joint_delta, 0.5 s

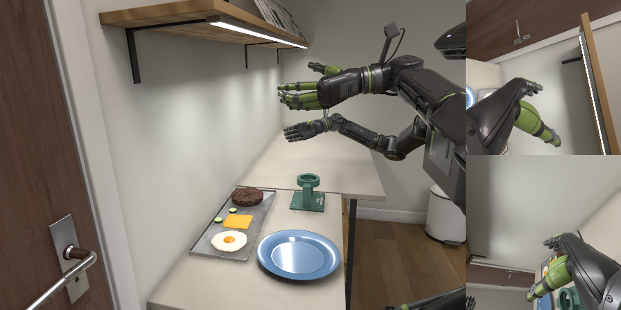R joints 14 51 5 108 -76 43 -112, 510 -259 253, 21 97 15, 94 -15 -29, 96, tips 15 -12 123, 21 106 124, 4 106 125, -13 107 122, -28 104 102. L joints 117 60 -77 133 -136 85 9, 482 201 477, 85 -50 17, -52 -75 41, 96, tips 15 12 123, 21 -106 124, 4 -106 125, -13 -107 122, -28 -104 102. Torso joints 320. Base. Camera 430 936 518, 28 -91 -30, -96 -27 -7

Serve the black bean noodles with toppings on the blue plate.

R500500499501499499502500 L500501500499501499499500 B501504472
